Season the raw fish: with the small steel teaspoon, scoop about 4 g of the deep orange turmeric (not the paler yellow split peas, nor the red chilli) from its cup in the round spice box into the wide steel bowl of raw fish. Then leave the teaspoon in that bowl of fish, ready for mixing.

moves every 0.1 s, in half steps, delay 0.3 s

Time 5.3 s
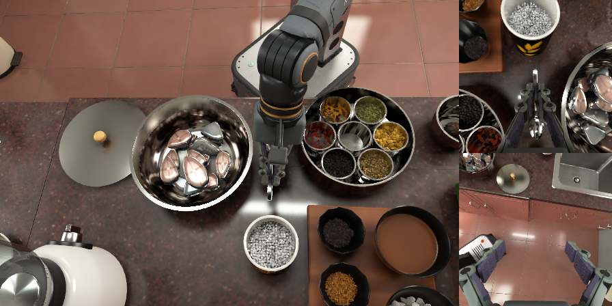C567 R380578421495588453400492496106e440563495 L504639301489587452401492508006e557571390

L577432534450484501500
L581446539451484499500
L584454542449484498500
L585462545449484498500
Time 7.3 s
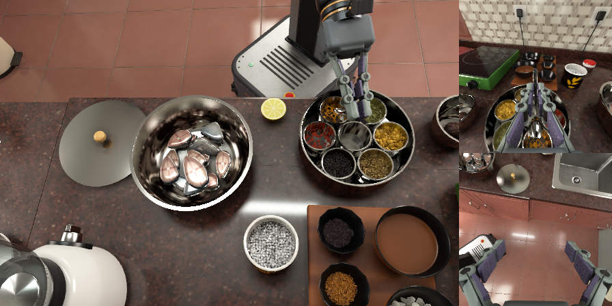C567 R380578422495588453400492496106e440563495 L537625319510529405401495488006e587576424

L498542514508500501500
L502538512514500504500
L501532509518500503500
L501526507520500504500
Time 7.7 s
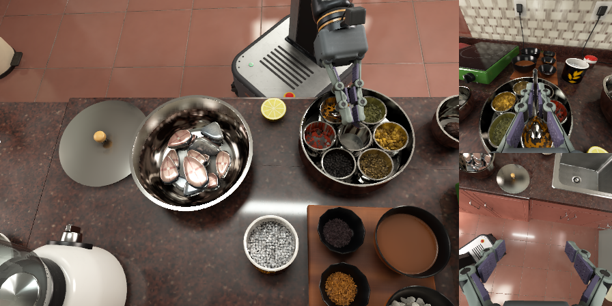C567 R380578422495588453400492496106e440563495 L537632321510530405401494487006e583578425

L500518504522500505500
L501512503520500504500
L500506500518500503500
L502502494520500504500
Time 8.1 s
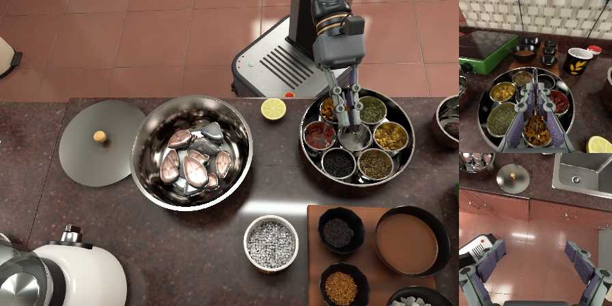C567 R380578422495588453400492496106e440563495 L537637322510539409401494487006e584577425

L504498491526500505500
L504496484532500507500
L505498483538500507500
L504498480542500509500
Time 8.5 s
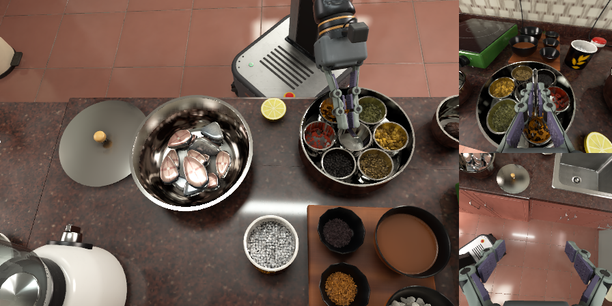C567 R380578422495588453400492496106e440563495 L537638321509552415401493486006e586576422

L504496480544500508500
L502492479546500509500
L504488480546500509500
L504482480546502510500
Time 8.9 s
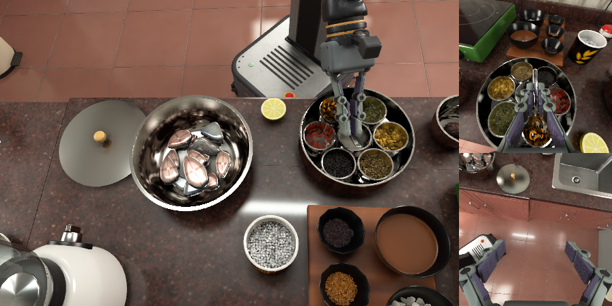C567 R380578421495588453400492496106e440563495 L538638318506570429402492484006e591572412

L503478482542502509500
L504480486532500507500
hold
hold
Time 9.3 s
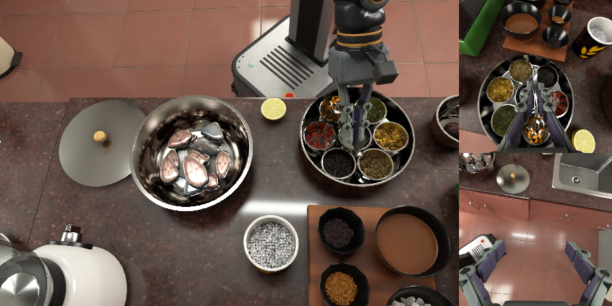C567 R380578421495588453400492496106e440563495 L538636315503584445402492482006e594565399

hold
hold
hold
hold
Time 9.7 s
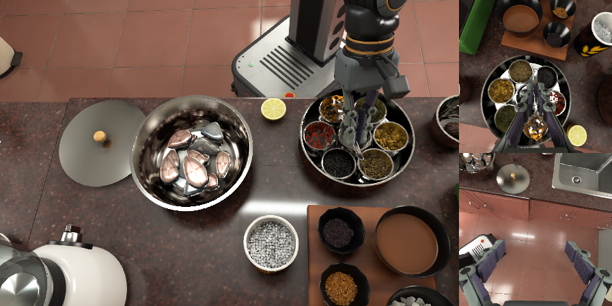C567 R380578421495588453400492496106e440563495 L538635313501588452402491481006e594563395

hold
hold
hold
L487488501500502500500
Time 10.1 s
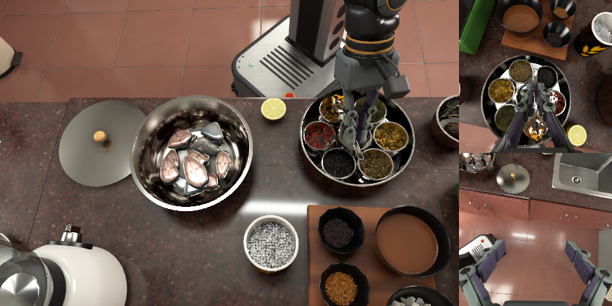C567 R380578421495588453400492496106e440563495 L538635313501588452402491481006e594563395

L469478496500506500500
L439466490500510500500
L414460483500512500500
L391462480498516499500
L379468479498518499500
